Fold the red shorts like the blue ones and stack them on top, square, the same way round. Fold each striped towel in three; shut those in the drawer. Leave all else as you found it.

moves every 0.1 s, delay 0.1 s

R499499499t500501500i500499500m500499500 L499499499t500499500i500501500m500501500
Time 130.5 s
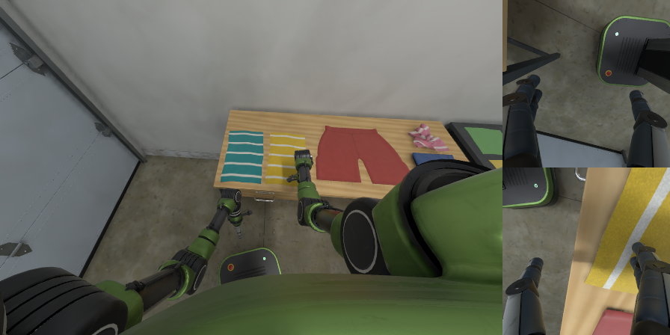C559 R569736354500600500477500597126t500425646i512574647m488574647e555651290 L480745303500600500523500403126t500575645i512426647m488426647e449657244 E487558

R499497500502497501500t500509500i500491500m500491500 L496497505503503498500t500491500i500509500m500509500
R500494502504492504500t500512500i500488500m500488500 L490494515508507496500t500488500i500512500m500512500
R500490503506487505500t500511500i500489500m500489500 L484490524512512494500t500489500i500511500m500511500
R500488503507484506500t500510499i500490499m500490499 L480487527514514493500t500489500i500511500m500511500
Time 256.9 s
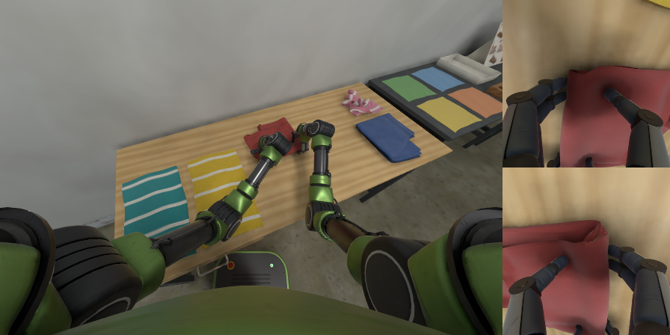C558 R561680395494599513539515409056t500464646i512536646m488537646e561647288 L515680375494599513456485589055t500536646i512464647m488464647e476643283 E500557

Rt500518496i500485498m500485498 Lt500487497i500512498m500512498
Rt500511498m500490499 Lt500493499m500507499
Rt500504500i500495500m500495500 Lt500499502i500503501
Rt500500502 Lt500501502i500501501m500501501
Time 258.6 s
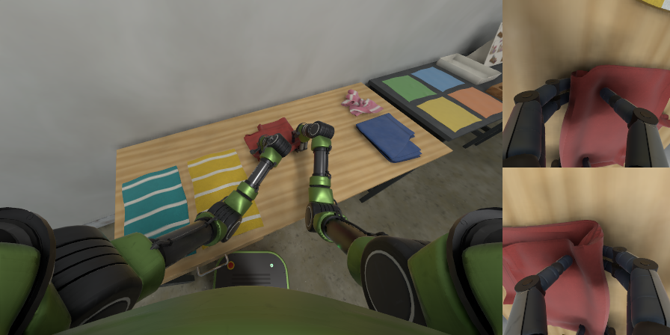C558 R560680397492598519539520410037t500472646i512526646m488525646e560647287 L514680377492598518457480588037t500528645i512474646m488474646e475643283 E500557

R498500502t500508498i500495499m500495499 Lt500498500i500501500m500502500
Rt500516495i500488497m500488497 Lt500489497i500508498m500509498
Rt500518493i500486496m500485496 Lt500481493i500515496m500515496
Rt500511496i500490498m500489497 Lt500481493i500515496m500515496
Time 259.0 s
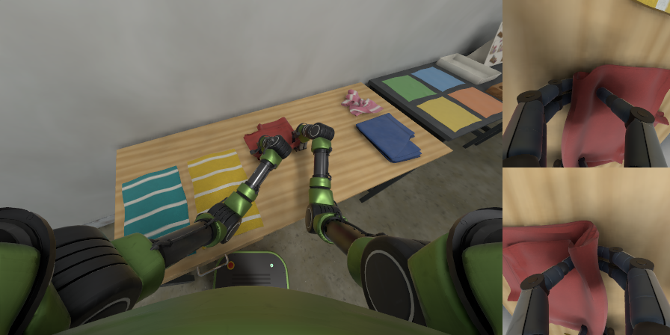C558 R559680397490597522538524411018t500484643i512519645m488518645e560648286 L513680378491597522457476587025t500521644i512479645m488479646e475644282 E500557

Rt500502500i500496500m500495500 Lt500490497i500509498
Rt500498502i500500501m500499501 Lt500499501i500503500m500504500
Rt500498502i500500501 Lt500500502i500501501m500502501
Lt500500502
Rt500499501i500500501m500500501 Lt500501501i500500501m500501500
Rt500498501 Lt500502501m500501500
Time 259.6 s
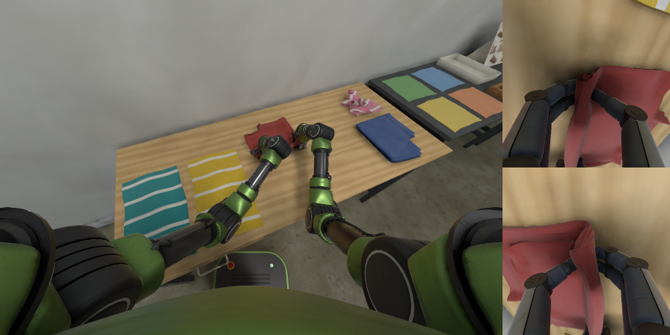C558 R559680397490597522538524411012t500486644i512515646m488515646e560648285 L513680378491597522457476587010t500512643i512486645m488486645e475644281 E500557

Lt500502501
Rt500498501 Lt500502502i500500501m500500501
Ri500501500 Lt500502502i500499501m500499501
Rm500500499 Lt500502501
Rt500499501 Li500501500m500501500
hold
R499500500501500500500t500501500i500498500m500498500 L499500500501500500500t500499500i500502500m500503500
R499500501503500501500t500508497i500493498m500493498 L498500501503500501500t500492497i500507497m500508497
R498500502505500502500t500515493i500487496m500487496 L497500502505500502500t500484493i500513495m500513495
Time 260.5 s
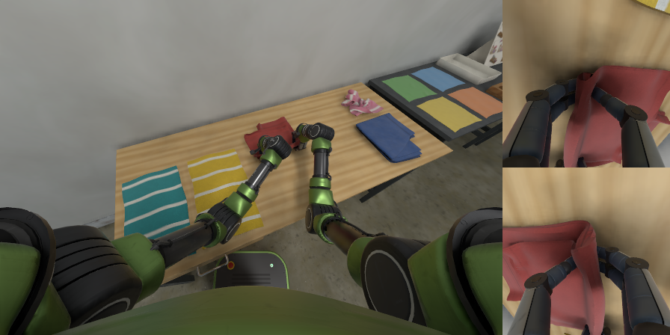C558 R559680397490597522538524411015t500484645i512517646m488516646e560648285 L513680378491597522457476587013t500515645i512485647m488485647e475644281 E500557

R498500502505500502500t500520490i500483493m500483493 L498500502505500502500t500480490i500517493m500517493
hold
Lm500515494
Rm500487495
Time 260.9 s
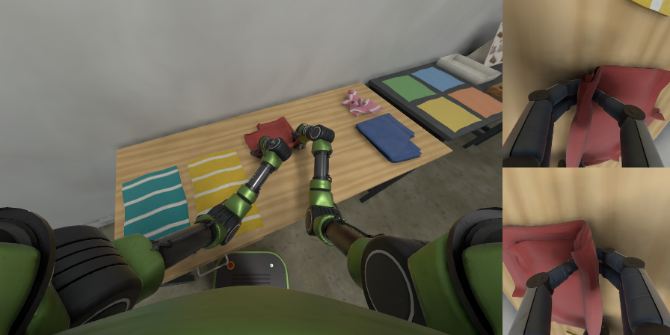C558 R559679399489596527538529412004t500489643i512510644m488510644e561649284 L513680379489596527457471586004t500511643i512490645m488489645e475644281 E500557

hold
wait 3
R499494501 L497493502
R498487503 L496486504
R497480506 L496480506
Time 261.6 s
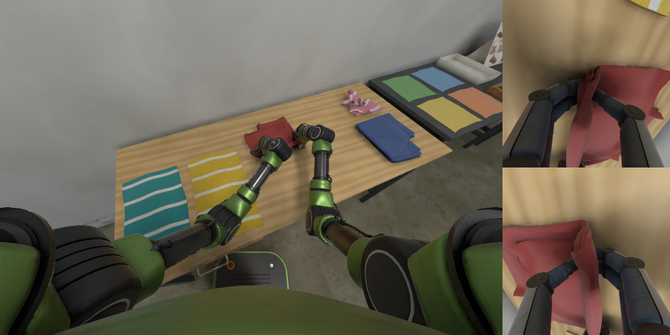C558 R559679399488596527538529412004t500489643i512510644m488510644e561648284 L513679379488596527458471586004t500511643i512490645m488490645e475644281 E500557

R496477506 L496478506
R496476506 L496477506
R496477505 L496477506t500482491
R496477506 L496477506
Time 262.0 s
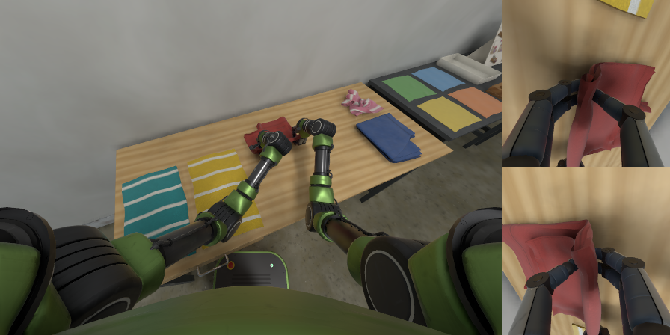C558 R558672401488596527538529412004t500489643i512510644m488510644e561647287 L512672381489596527458471586004t500511643i512490645m488490645e476643282 E500557

R496477507 L496478506
R496478507 L496478506
R496478506 L496478506
R496478506 L496478506
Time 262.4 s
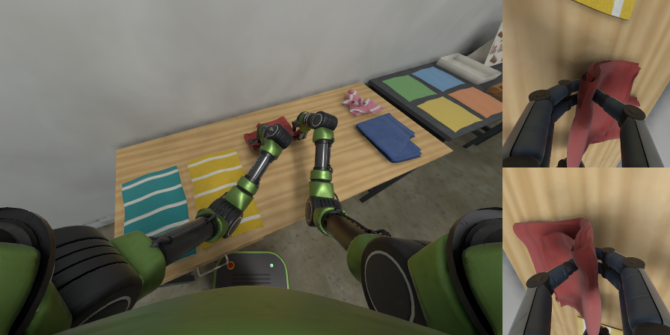C558 R557665403488596527538529412004t500489643i512510644m488510644e560645290 L511665383489596527457471586004t500511643i512490645m488490645e476641285 E500557

R496479505 L497479505
R497484504 L497485504
hold
hold
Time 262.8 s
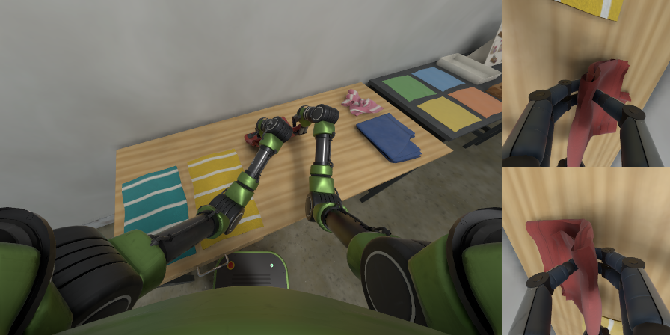C558 R556659405488596527538529412004t500489643i512510644m488510644e560642294 L510659385489596527458471586004t500511643i512490645m488490645e477639287 E500557

L499498499
hold
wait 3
R498490502 L498491502
R497482505 L496482505
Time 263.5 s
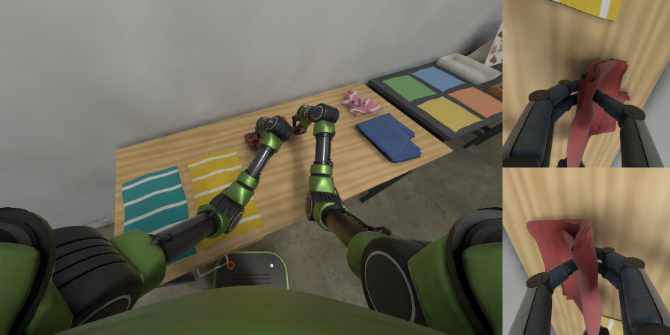C558 R556659405488596527538529412004t500489643i512510644m488510644e560642294 L510659385489596527457471586004t500511643i512490645m488490645e477639288 E500557

R495474508 L495475508
R495473509 L494473509
R494472510 L494472509
R494472510 L494473509
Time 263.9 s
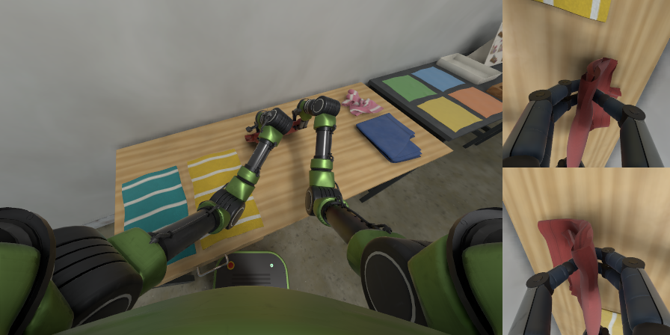C558 R555651408488596527538529412004t500489643i512510644m488510644e560639298 L508652388489596527457471586004t500511643i512490645m488490645e478636290 E500557

R494472509 L495472509
R495472508501500500500 L495472508501500501500
R498471503503500501500 L498471504503500501500
R501470498505500502500 L500470498505500502500
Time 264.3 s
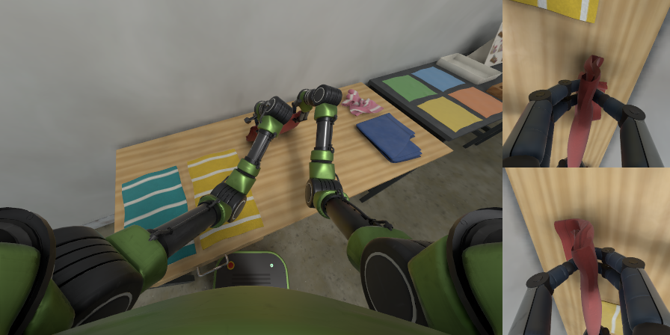C558 R553643411488596527538530412004t500489643i512510644m488510644e560635303 L507643391488595527458470586004t500511643i512490645m488490645e479633295 E500557

R503468494507500503500 L503469494507500503500
R504468492508500503500 L504468492507500503500
R504468492508500503500 L504469491508500503500
R504469492507500503500 L504469492508500503500
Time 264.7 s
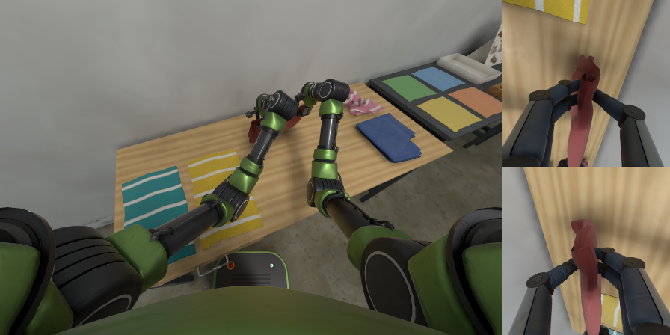C558 R554633410485593534537537415004t500489643i512510644m488510644e561634304 L508633390485593534459463583004t500511643i512490645m488490645e482631295 E500557

R504469492507500503500 L504470492508500503500
R506470491507499503500 L506471491507499503500
R513477484505499503500 L513478483
R521485477502498502500 L522486475502498501500
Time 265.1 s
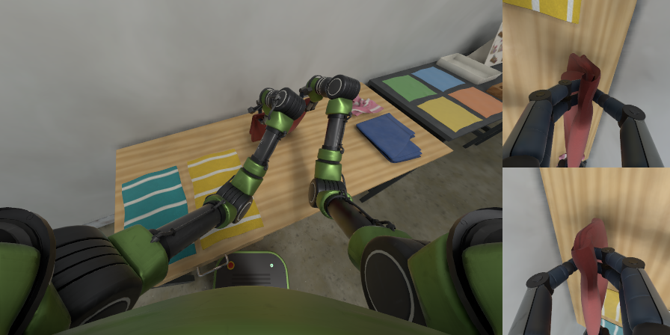C558 R556623408482589541536545418004t500489643i512510644m488510644e563635303 L510623388482589541460455580004t500511643i512490645m488490645e484631294 E500557

R528492472500498502500 L529492468501497501500
R530495470499498501500 L532494465500497500500
R531495469498498501500 L533495464500497500500
R531496469498497501500 L533496464499497499500
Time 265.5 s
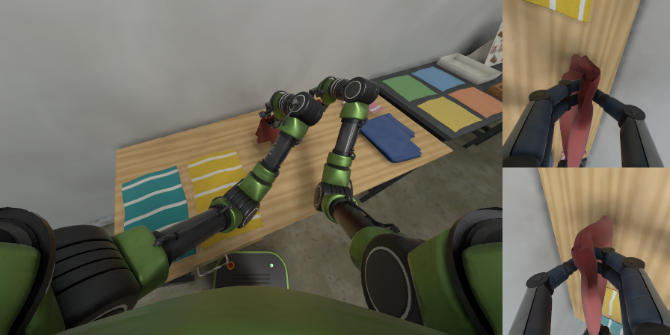C558 R565620399480589542536546419004t500489643i512510644m488510644e567637300 L519621378480589542458454578004t500511643i512490645m488490645e490630290 E500557

R531496469 L532496465499497500500
R531495470499497501500 L532496465499497499500
R531495470498498502500 L533496465499497500500
R531495469498497502500 L533496464499497499500
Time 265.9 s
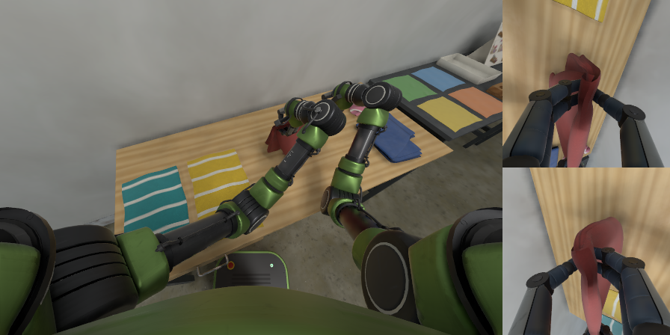C558 R576619390477589540538545419004t500489643i512510644m488510644e573638296 L531620367480589541455455577004t500511643i512490645m488490645e496629286 E500557

R531496469 L533495464499497500500
R530495469498497501500 L533495464500497499500
R530495469 L532496464500497499500
R530495469498498501500 L532496465499496499500
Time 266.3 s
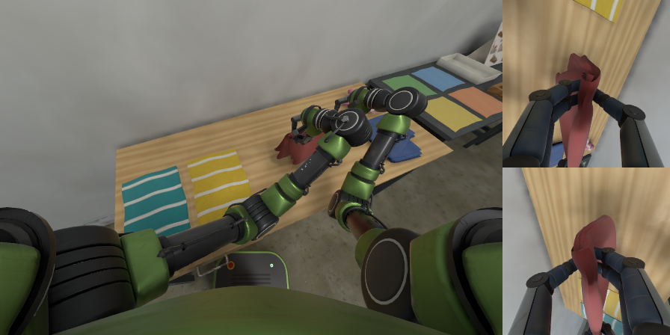C558 R586618380475589537539544420004t500489643i512510644m488510644e580639293 L542618356479589539452455576004t500511643i512490645m488490645e503626281 E500557

R531495469498498501500 L532496465
R529496471498497501500 L531496467499497500500
R521496479499498501500 L522497475
hold
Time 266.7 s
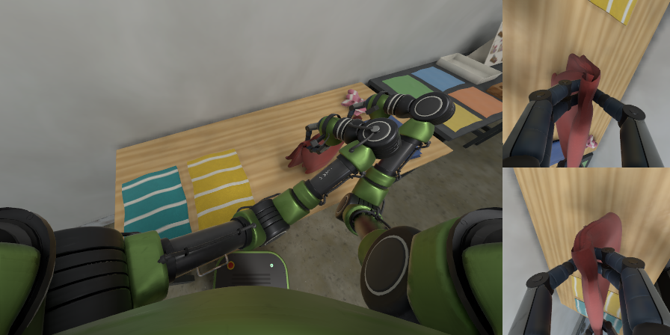C558 R596617371473590535541543420004t500489643i512510644m488510644e586639289 L553618345478590538449456574004t500511643i512490645m488490645e509622276 E500557

hold
hold
hold
hold
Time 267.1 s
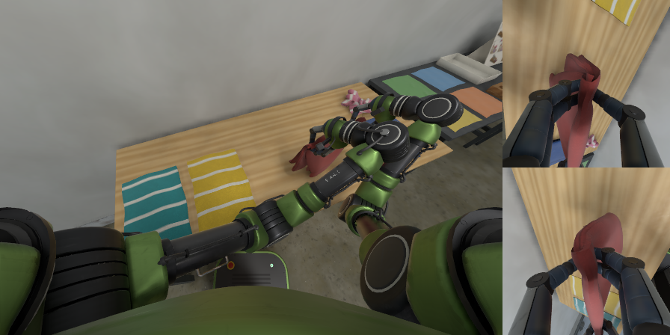C558 R598617369472590534541543420004t500489643i512510644m488510645e588639288 L554617343477590537449456574004t500511643i512490645m488490645e511621275 E500557

hold
hold
hold
hold
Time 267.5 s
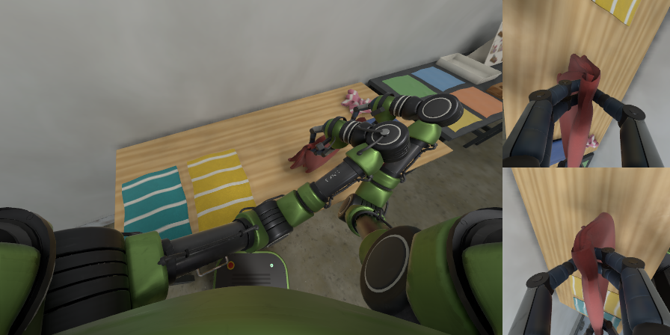C558 R598617369472590534541543420004t500489643i512510644m488510644e587639289 L555617343477590537449456574004t500511643i512490645m488490645e511621275 E500557

hold
hold
hold
hold
